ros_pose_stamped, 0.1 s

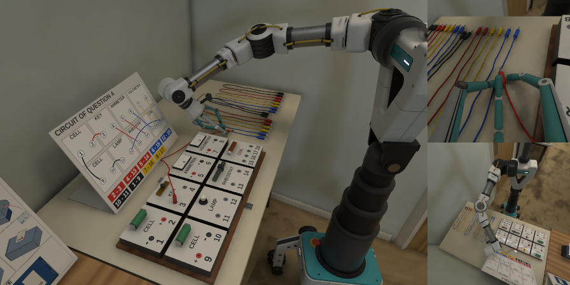R 522 -267 7, -66 -23 -71, 27 82 -51, 20, tips 0 -2 197, 23 13 199, 18 -10 178. Base. Camera 444 753 711, 9 -79 -60, -99 -12 0
pose: {position: {x: 0.5216, y: -0.2671, z: 0.0070}, orientation: {x: -0.222, y: -0.899, z: 0.206, w: 0.317}}
gripper: {position: 0.0200}
thumb: {thumb_x: 0.0000, thumb_y: -0.0022, thumb_z: 0.1971}
index: {index_x: 0.0230, index_y: 0.0129, index_z: 0.1991}
middle: {middle_x: 0.0179, middle_y: -0.0104, middle_z: 0.1783}
base: {forward: 0.0000, left: 0.0000, turn_left: 0.000}

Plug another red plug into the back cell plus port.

pose: {position: {x: 0.5201, y: -0.2680, z: 0.0027}, orientation: {x: -0.222, y: -0.899, z: 0.205, w: 0.317}}
gripper: {position: 0.0004}
thumb: {thumb_x: 0.0000, thumb_y: 0.0004, thumb_z: 0.1982}
index: {index_x: 0.0074, index_y: 0.0046, index_z: 0.1941}
middle: {middle_x: 0.0179, middle_y: -0.0104, middle_z: 0.1784}
base: {forward: 0.0000, left: -0.0001, turn_left: 0.000}
